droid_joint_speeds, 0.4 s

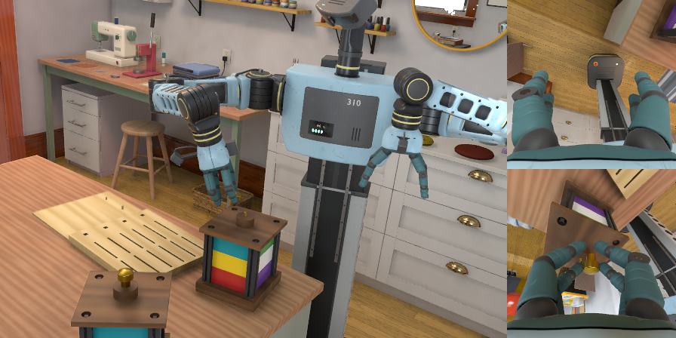R joints 88 50 -77 92 -73 96 28, 479 -183 221, -14 29 -95, -95 -31 5, 10, tips 19 -15 130, 19 11 129, -19 18 131, -19 -20 131. L joints 101 53 -76 122 -72 105 -18, 370 169 277, 0 0 -100, 0 -100 0, 112, tips 19 66 131, 19 -66 131, -19 -66 131, -19 66 131. Torso joints 722. Base. Camera 1513 147 712, -90 -24 -36, -28 96 8

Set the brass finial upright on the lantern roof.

[-0.09, -0.08, 0.05, -0.11, 0.08, -0.12, -0.13, 1.00, 0.000, 0.020, -0.009, 0.000, -0.028, -0.013, 0.000, -0.030, -0.016, 0.000, 0.028, -0.015, 0.00, 0.00, 0.00, 0.00, 0.00, 0.00, 0.00, 0.00, 0.000, 0.000, 0.000, 0.000, 0.000, 0.000, 0.000, 0.000, 0.000, 0.000, 0.000, 0.000, 0.000, 0.000, 0.000, 0.000]
